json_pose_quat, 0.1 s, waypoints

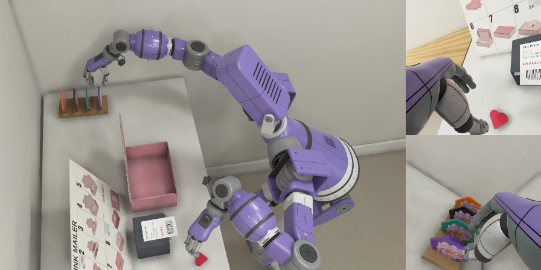R 710 -454 142, 7 -1 -100, 100 -5 7, 30, tips 15 24 125, 21 69 126, 4 69 125, -12 70 122. L 427 319 133, -1 -1 -100, -80 -60 2, 62, tips 15 -9 124, 21 -85 125, 4 -85 125, -13 -86 122. Base. Camera 567 1080 1559, -12 -64 -76, -98 18 1
{"right": {"position": [0.710, -0.454, 0.142], "rotation": [0.024, 0.726, 0.687, 0.022], "gripper": 0.030, "thumb": [0.015, 0.024, 0.125], "index": [0.021, 0.069, 0.126], "middle": [0.004, 0.069, 0.125], "ring": [-0.012, 0.070, 0.122]}, "left": {"position": [0.427, 0.319, 0.133], "rotation": [0.008, 0.894, -0.448, -0.003], "gripper": 0.062, "thumb": [0.015, -0.009, 0.124], "index": [0.021, -0.085, 0.125], "middle": [0.004, -0.085, 0.125], "ring": [-0.013, -0.086, 0.122]}, "base": [0.000, 0.000, 0.000]}

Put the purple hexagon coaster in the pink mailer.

{"right": {"position": [0.710, -0.454, 0.112], "thumb": [0.015, 0.025, 0.125], "middle": [0.004, 0.070, 0.126]}, "left": {"position": [0.426, 0.318, 0.133], "rotation": [0.006, 0.893, -0.450, -0.002], "thumb": [0.015, -0.008, 0.124], "index": [0.021, -0.086, 0.125]}}
